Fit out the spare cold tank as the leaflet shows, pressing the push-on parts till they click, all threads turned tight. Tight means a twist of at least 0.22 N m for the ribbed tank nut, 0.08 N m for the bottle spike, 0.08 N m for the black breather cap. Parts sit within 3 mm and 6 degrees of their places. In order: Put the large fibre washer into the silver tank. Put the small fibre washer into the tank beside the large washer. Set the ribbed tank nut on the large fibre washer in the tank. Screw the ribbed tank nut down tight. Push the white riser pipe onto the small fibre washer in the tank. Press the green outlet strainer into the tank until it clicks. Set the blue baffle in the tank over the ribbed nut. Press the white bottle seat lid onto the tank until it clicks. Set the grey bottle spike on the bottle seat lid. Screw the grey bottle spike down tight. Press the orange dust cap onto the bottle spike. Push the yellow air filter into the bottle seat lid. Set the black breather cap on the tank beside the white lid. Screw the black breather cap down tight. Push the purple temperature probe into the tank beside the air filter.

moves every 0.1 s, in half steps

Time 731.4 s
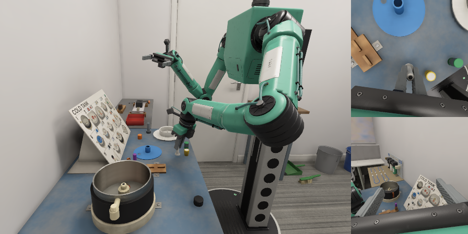C519 R474512497460509409410479537110e556573577 L509606443477596517563501578011e560534351

L465412445485482506500e484456479
L456418433483478506500e484454479
L450426426485478506500
L447432421489478505500
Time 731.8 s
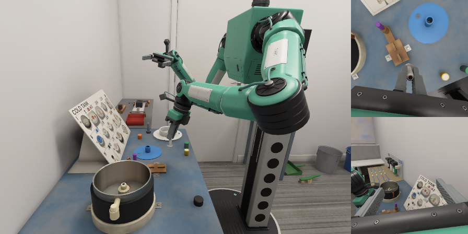C519 R474512497460509409410479537110e555573576 L499586428471596502549514586011e558524346

L446440419495478503500
L444446417497480505500
L443454413499480504500
L440460412501480504500
